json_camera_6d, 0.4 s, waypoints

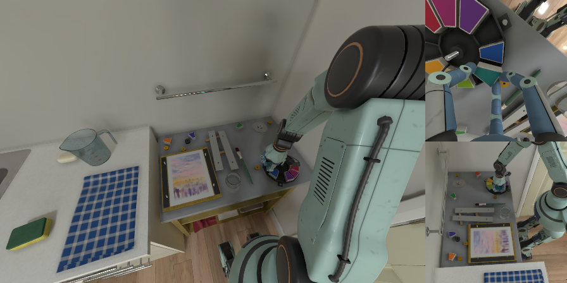R 279 119 731, -1 64 77, -96 20 -18, 35, tips 0 -48 147, 11 8 147, -12 8 147. Base. Camera 700, 0 -63 -78
{"arm": {"position": [0.279, 0.119, 0.731], "rotation": [0.268, 0.744, -0.612, -0.963, 0.198, -0.182], "gripper": 0.035, "thumb": [0.000, -0.048, 0.147], "index": [0.011, 0.008, 0.147], "middle": [-0.012, 0.008, 0.147]}, "base": [0.000, 0.000, 0.000]}

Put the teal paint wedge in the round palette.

{"arm": {"position": [0.280, 0.130, 0.740], "rotation": [0.282, 0.735, -0.616, -0.959, 0.216, -0.181], "gripper": 0.020, "thumb": [0.000, -0.039, 0.146], "index": [0.009, 0.003, 0.145], "middle": [-0.011, 0.003, 0.145]}, "base": [0.000, 0.000, 0.000]}
